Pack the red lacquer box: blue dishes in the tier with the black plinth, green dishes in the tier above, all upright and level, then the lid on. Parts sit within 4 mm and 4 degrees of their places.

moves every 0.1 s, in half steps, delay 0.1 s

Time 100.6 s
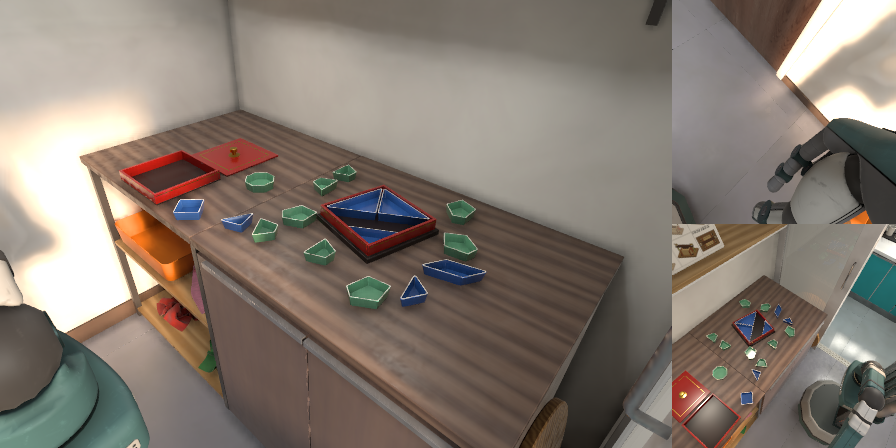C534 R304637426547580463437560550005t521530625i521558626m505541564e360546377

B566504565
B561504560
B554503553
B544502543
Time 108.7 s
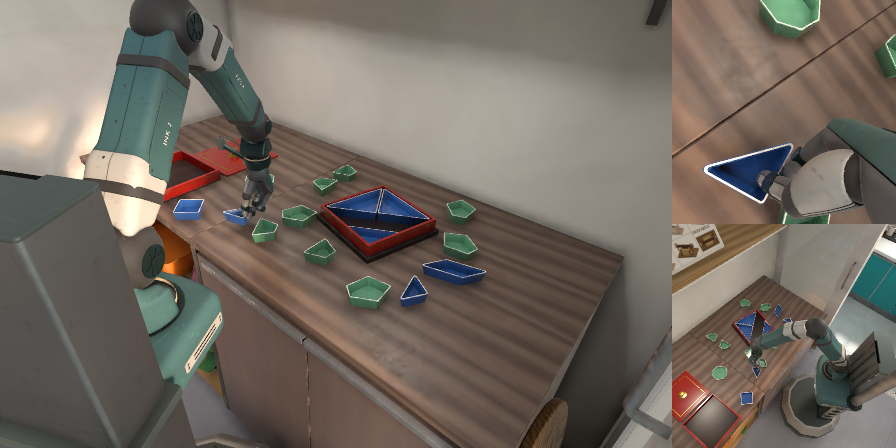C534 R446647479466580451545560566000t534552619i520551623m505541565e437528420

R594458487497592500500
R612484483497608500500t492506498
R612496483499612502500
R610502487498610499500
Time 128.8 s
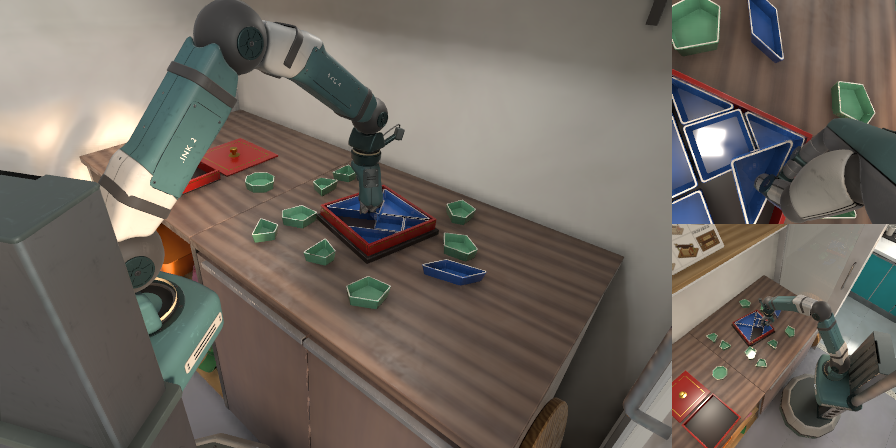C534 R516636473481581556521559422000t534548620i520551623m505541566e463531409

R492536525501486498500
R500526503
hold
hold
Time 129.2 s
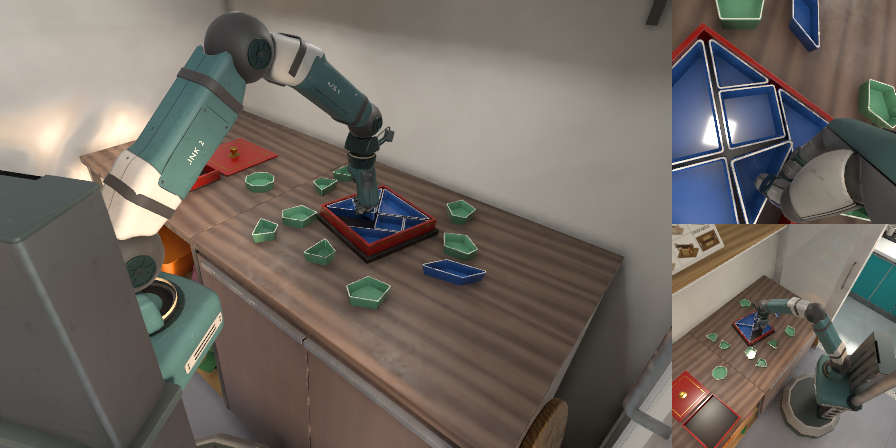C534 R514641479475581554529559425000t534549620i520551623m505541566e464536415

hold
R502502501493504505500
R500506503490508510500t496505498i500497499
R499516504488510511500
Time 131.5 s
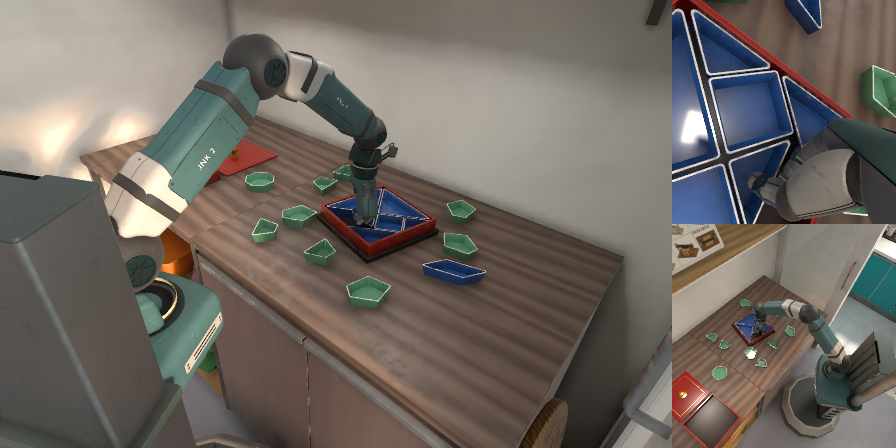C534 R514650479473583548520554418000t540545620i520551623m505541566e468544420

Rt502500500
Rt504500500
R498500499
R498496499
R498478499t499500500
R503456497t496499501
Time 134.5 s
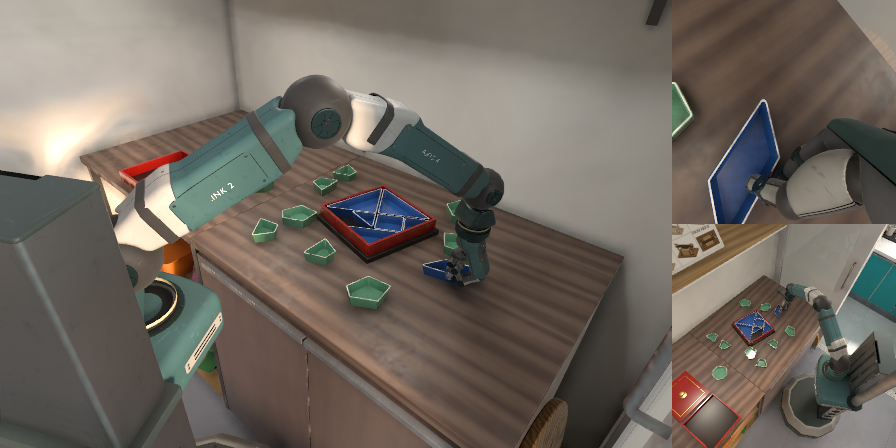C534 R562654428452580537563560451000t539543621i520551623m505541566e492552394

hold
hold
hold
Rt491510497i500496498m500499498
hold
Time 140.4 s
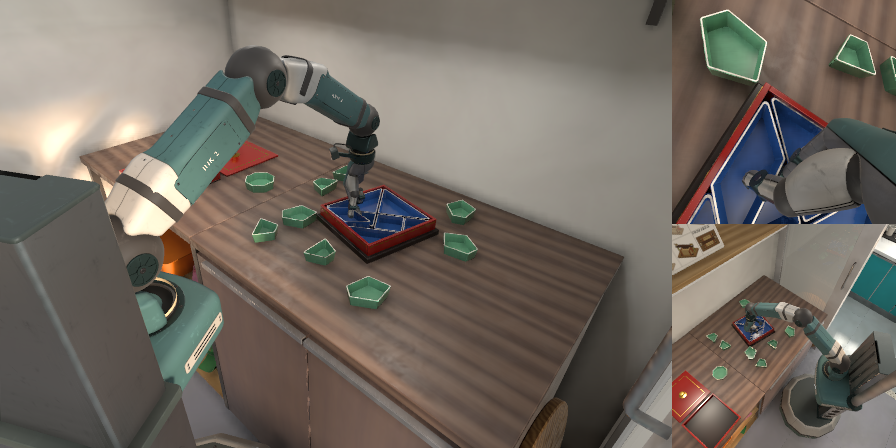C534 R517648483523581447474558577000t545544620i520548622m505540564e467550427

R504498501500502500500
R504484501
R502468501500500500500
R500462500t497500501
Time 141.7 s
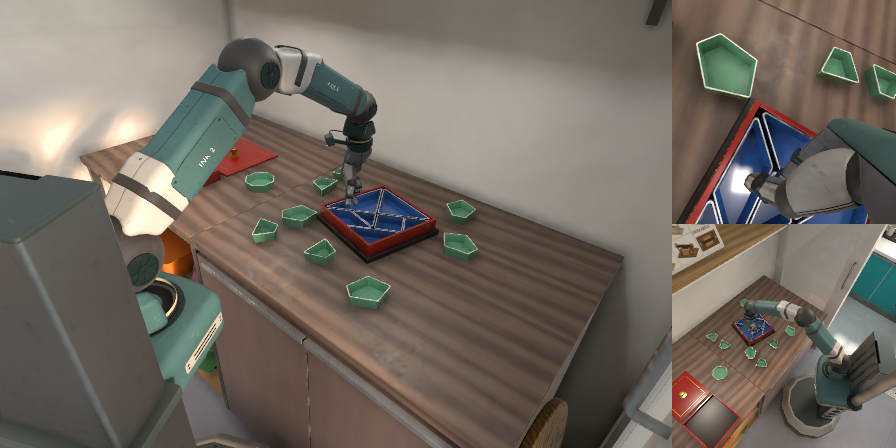C534 R515641484521581446477558578000t542544621i520548622m505540564e464546426

R383498541500538503500
R378498542500540503500
R378498542500538503500
R376498543500538503500
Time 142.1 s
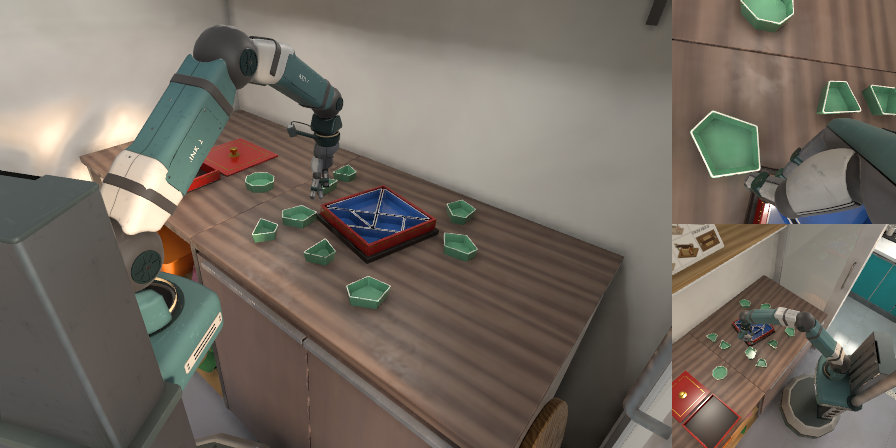C534 R493640491506582443496558582000t542544621i520548622m505540564e454542429

R376498543499538502500
R376498543499540502500
R376498543499538502500
R375496542499538502500
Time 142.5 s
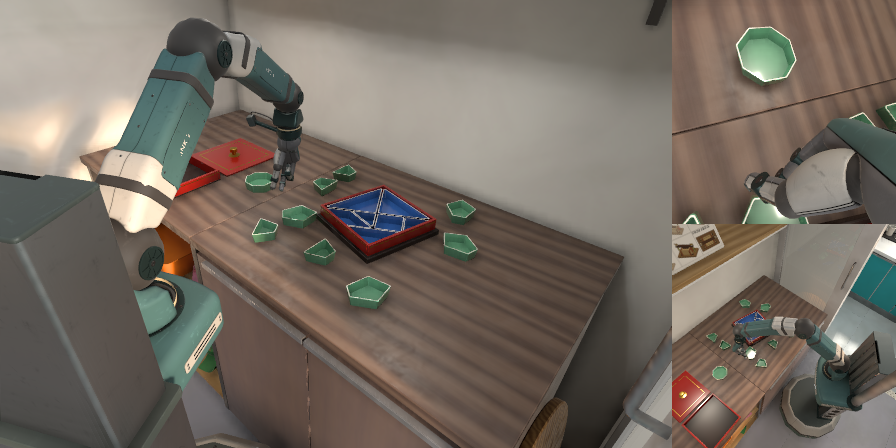C534 R463640501486581444520558579000t542544621i520548622m505540564e443541432

R375498542499538502500
R375498542499538502500
R374498544500538500500
R374498544500540500500
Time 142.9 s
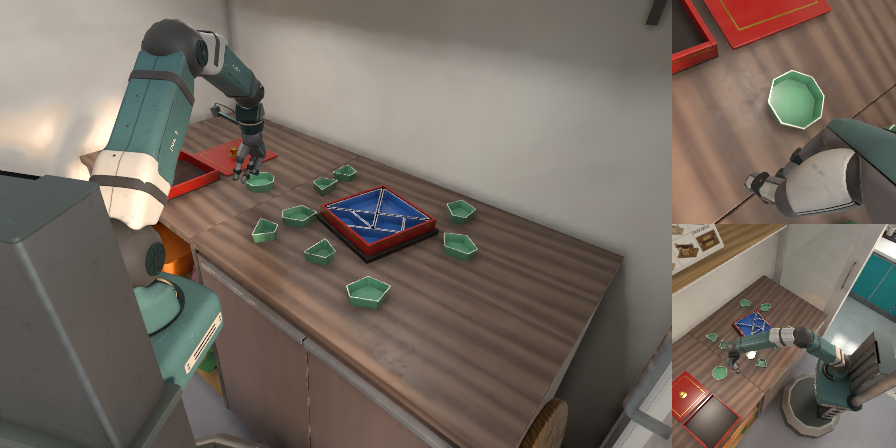C534 R439639509472581448537559572000t542544621i520548622m505540564e432542436

R374498544500540500500
R378498542499538502500
R387502539500536500500
R404508532500530500500
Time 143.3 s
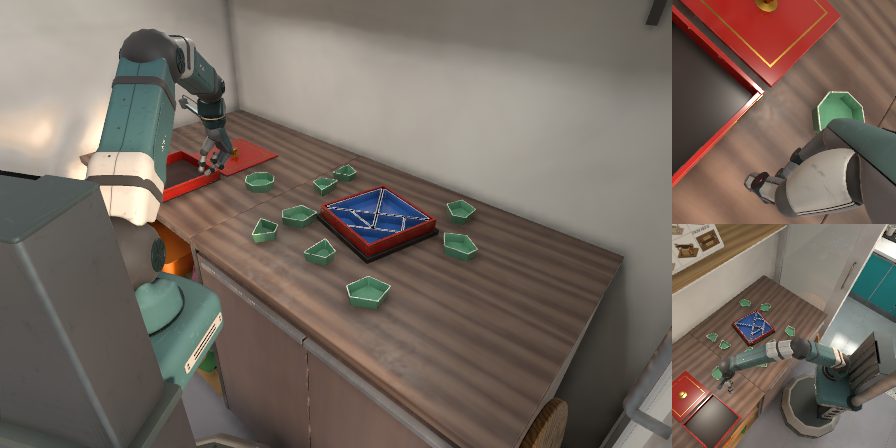C534 R409639520457580458557560556000t542544621i520548622m505540564e421547440

R444520518500518500500
R478528508500508500500
R499522502
hold
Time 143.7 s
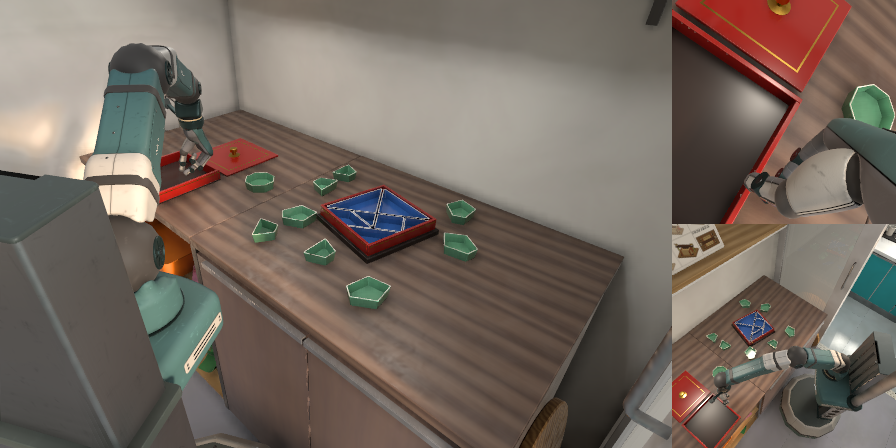C534 R395642524451580464565560547000t542544621i520548622m505540564e414553443

hold
hold
R507480498
R518464491500502500500
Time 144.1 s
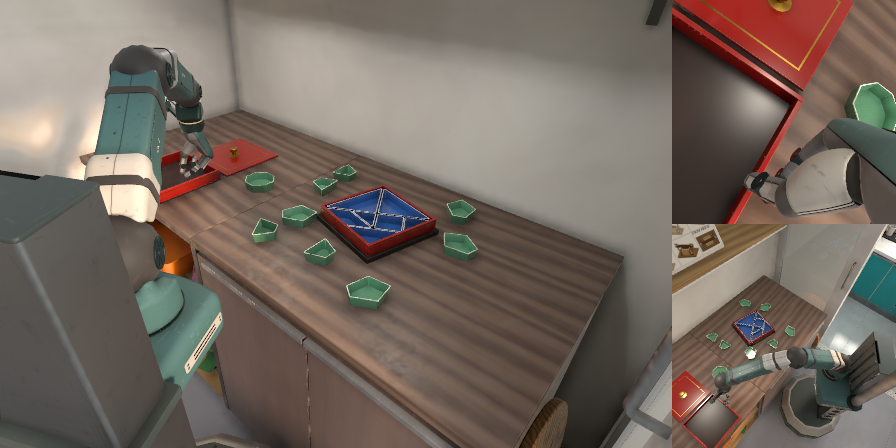C534 R396644524451580465565560547000t542544621i520548622m505540564e414553444

R553470476500510500500
R591488461500518500500
R615498452500522500500
R619498447500522500500
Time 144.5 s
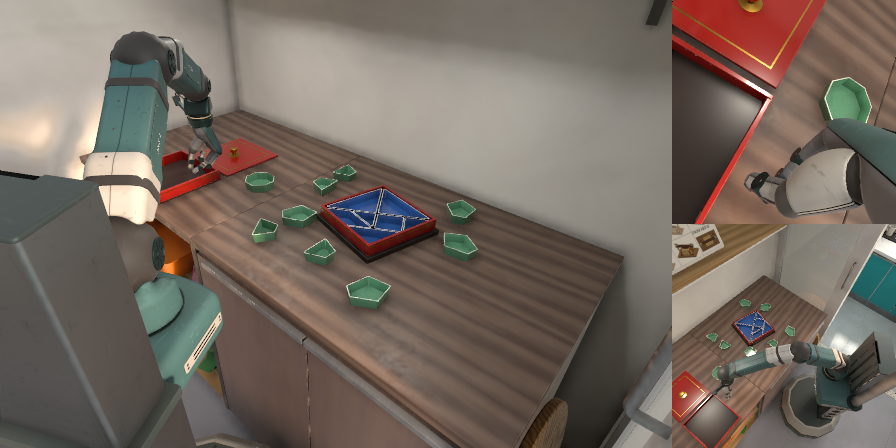C534 R406639520449580468568560543000t542544621i520548622m505540564e419546439

R617498449500522500500
R619500447500524500500
R620500449499526502500
R617500449497526500500
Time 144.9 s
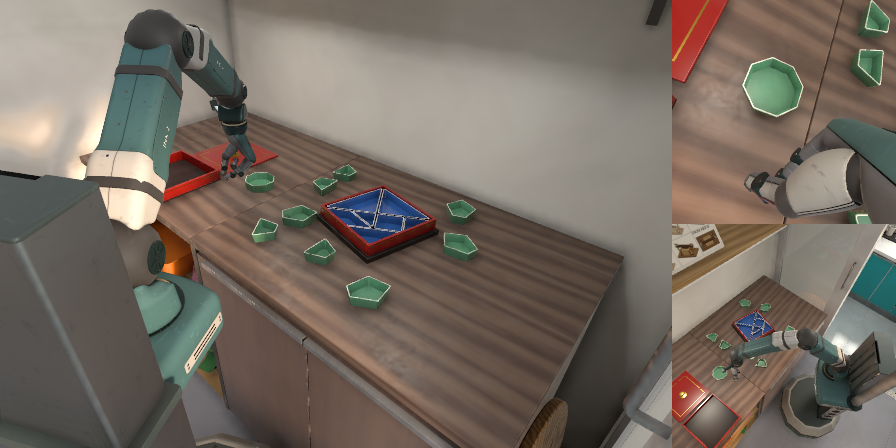C534 R430639510444580478574560531000t542544621i520548622m505540564e430537432

R617500449499526502500
R617500449500526500500
R617500449500526500500
R617500449500528500500
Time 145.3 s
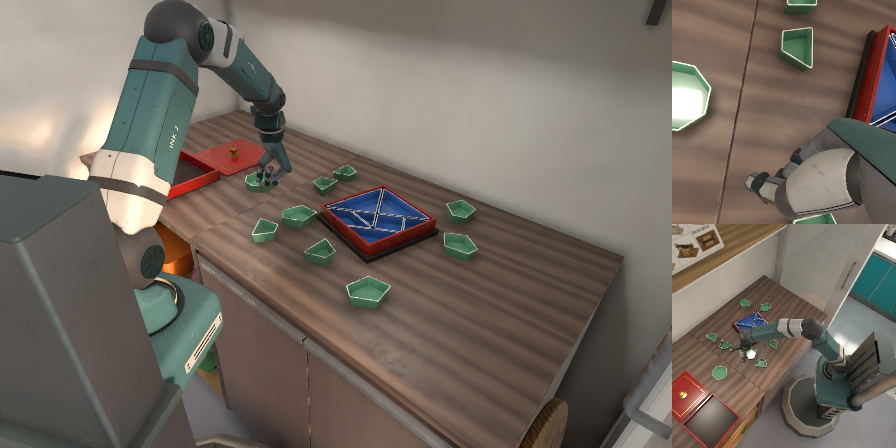C534 R455639500441580488578560516000t542544621i520548622m505540564e441533425

R617500449500528500500
R619500450500528500500
R618500452500526500500
R615502452500526500500
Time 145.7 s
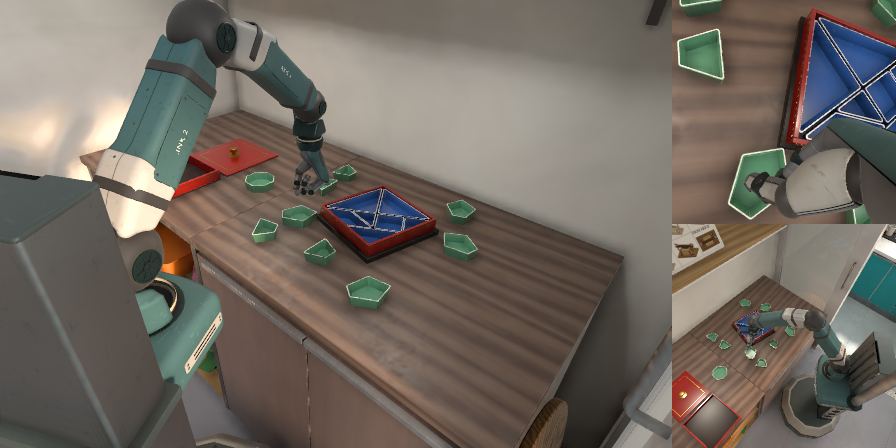C534 R477638491440580499580560502000t542544621i520548622m505540564e451533420

R605500454500524500500
R589502462500520500500
R556514476500512500500
R526524490
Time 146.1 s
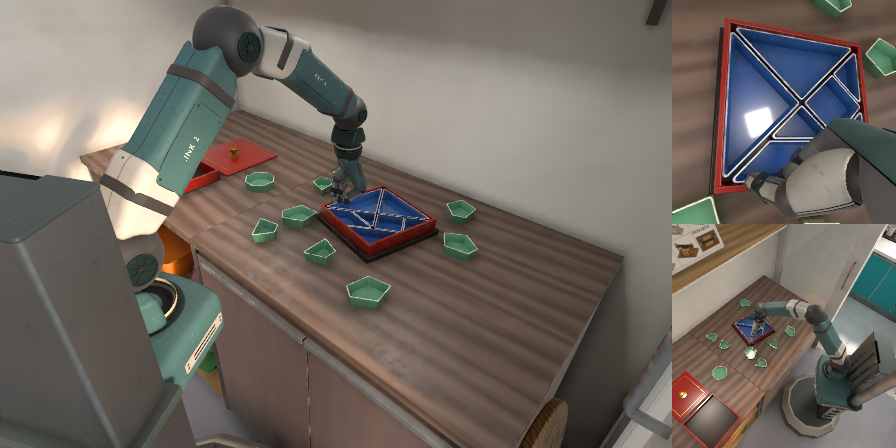C534 R500638481441580510579560487000t542544621i520548622m505540564e461535416

R507520498
hold
hold
hold
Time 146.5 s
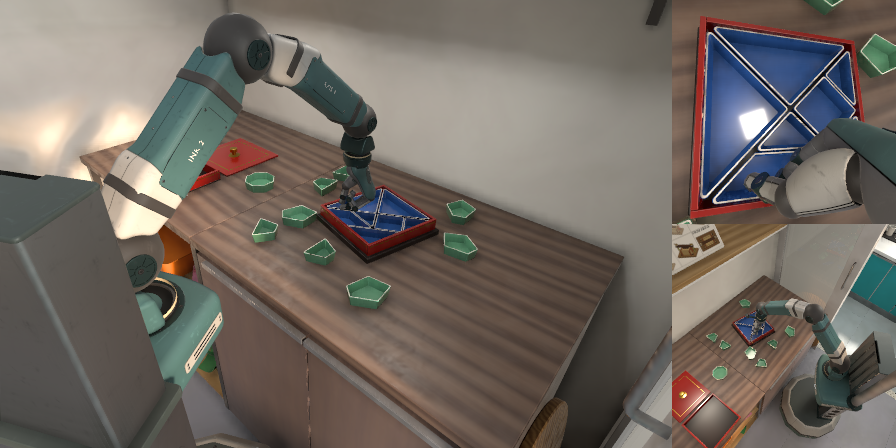C534 R505642479441580512578560484000t542544621i520548622m505540564e463537417

Rt499509496i501497498
Rt500509496i501495497
Ri500495497
Ri499496497
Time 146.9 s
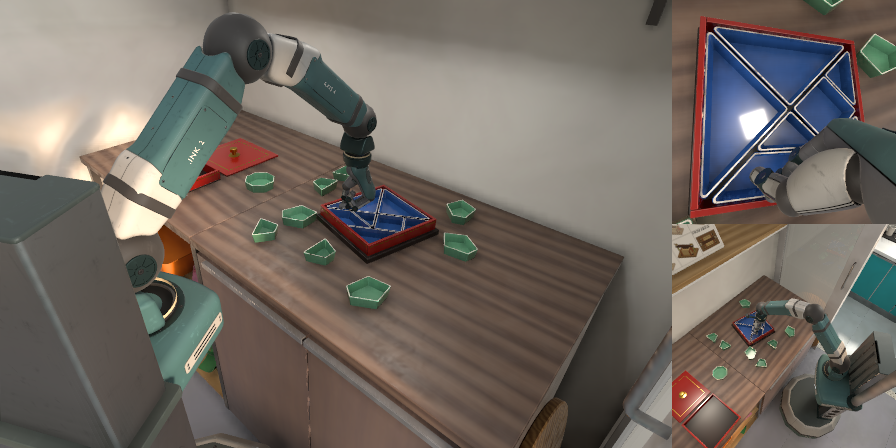C534 R505642479441580512578560484000t541551618i521545620m505540564e463537417

Ri499497497
Ri500497497
Ri500497497
Ri500497497
Ri500498497
Ri500498497
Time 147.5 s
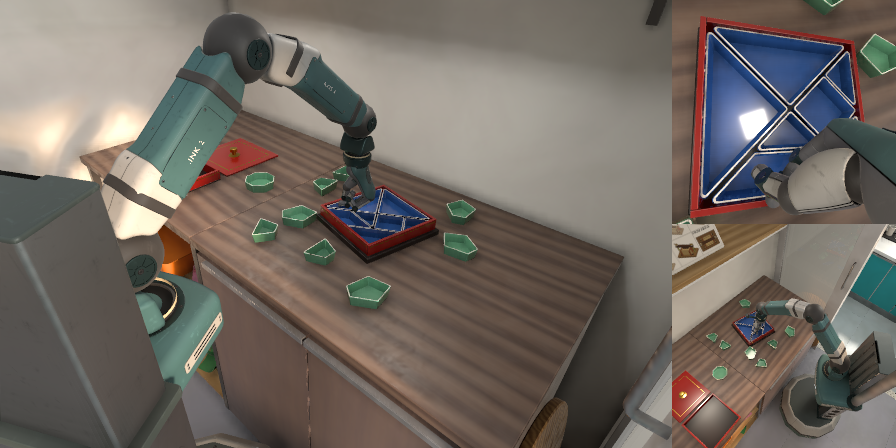C534 R505642479441580512578560484000t542552617i520539615m505540564e463537417

Ri500498497
Ri500498497
R500502500i500498497
R496514502i500498497
R493528502i499498497
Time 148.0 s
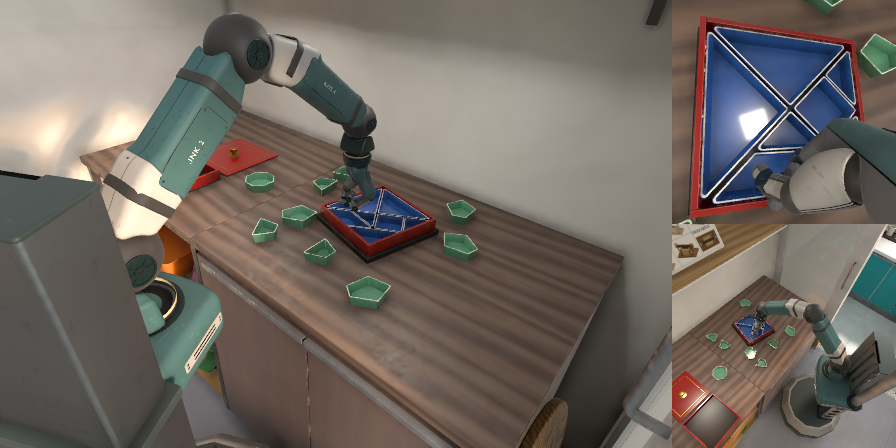C534 R505643479441580512578560484000t542552617i520535609m505540564e463537417

R490536502i499499497
R490536502500498500500i500499497
R491526505i500499497
R492514506500498500500i500499496
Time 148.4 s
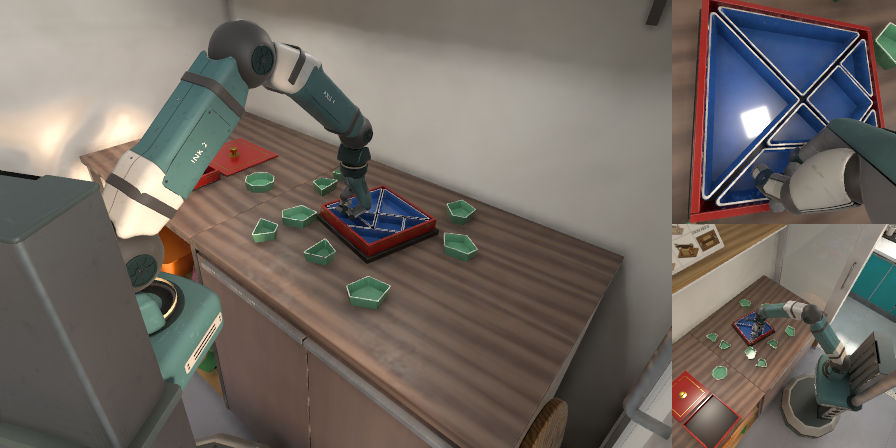C534 R503650480441580511578560485000t542552617i519533605m505540564e464539419

R494504508500498500500i500499496
R494502508t500499500i500499496
Rt500496501i500499496
Rt500493502i500499496
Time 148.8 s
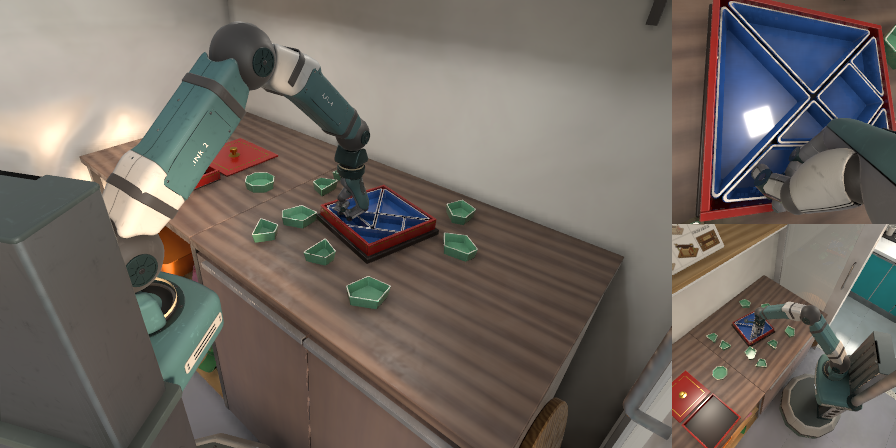C534 R502651481441580511578560486000t542552617i519532600m505540564e464540420

Rt500492502i500499496
Rt500501500i500499496
R500496500t500506498i500499496
R503480497i500499496
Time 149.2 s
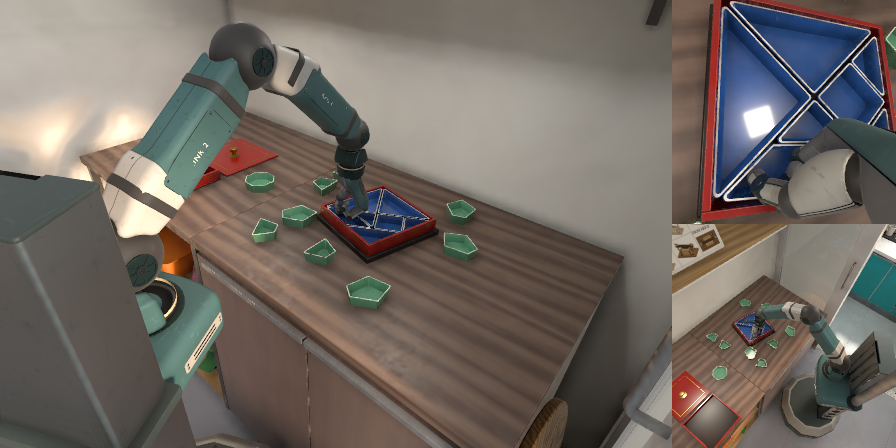C534 R502651481441580511579560486000t542547618i519531596m505540564e464540420

R505464494i500500496
R505458494i500500496
R503462497i500499495
R500478500t499501500i500499495
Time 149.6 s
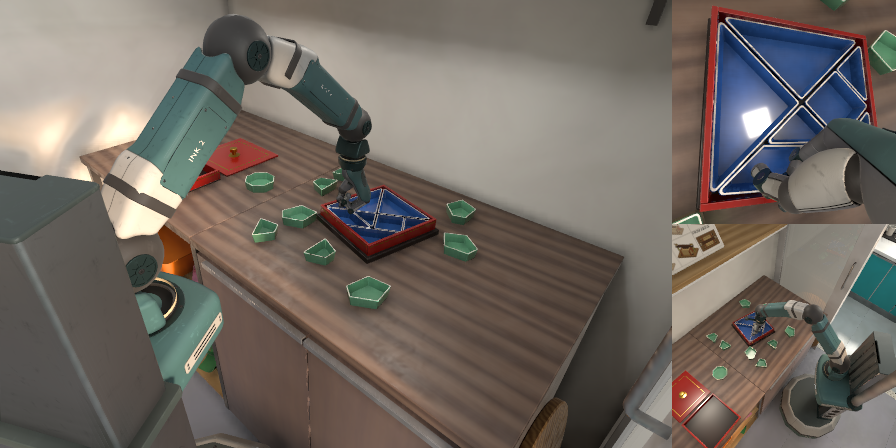C534 R502644480441580511579560486000t542553616i519532592m505540564e463537418

hold
R500500500500500500500
R500500500t499501499
Rt503498500i500501505
Rt507490502i501502506
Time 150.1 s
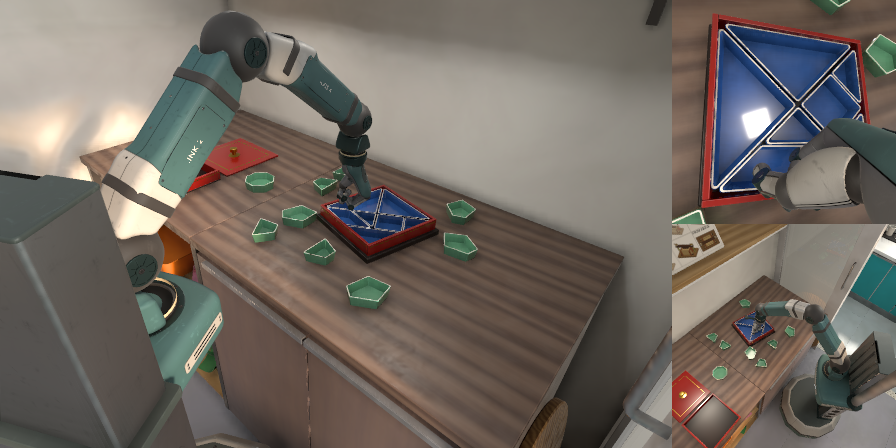C534 R503642480441580511579560486000t541554616i519531588m505540564e462536417

Ri501502506
Ri500501505
Ri500501504
Ri500501504
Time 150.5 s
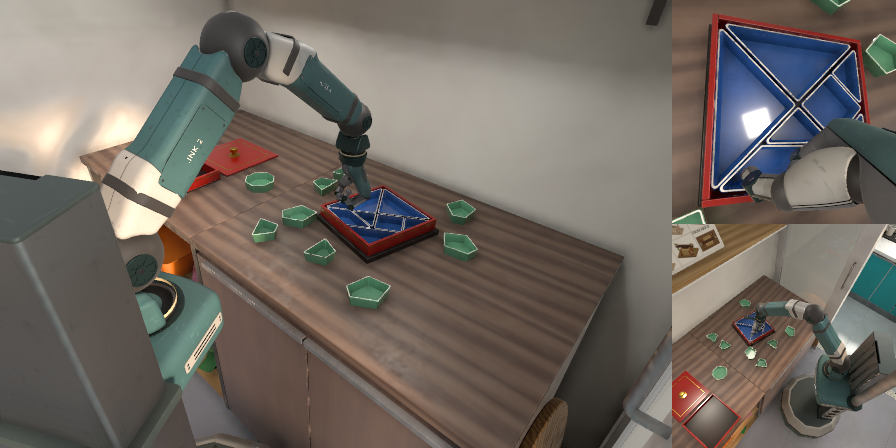C534 R502642480441580511579560486000t548544618i520533597m505540564e462536417

Ri500501504
Ri500501504
Ri500501504
Rt500499500i500501504
Ri500501504
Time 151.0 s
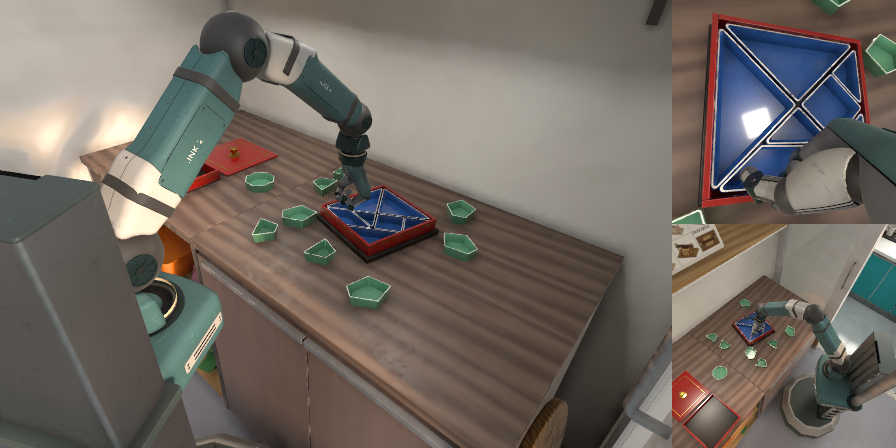C534 R502642480441580511579560486000t548543618i520535604m505540564e462536417

Rt501499501i500502504
Ri500502504
R497498500i500502504
R486486501500498500500t501499501i500502504
R468476507500494500500i500502504
R431482524500486500500t500499500i500503504
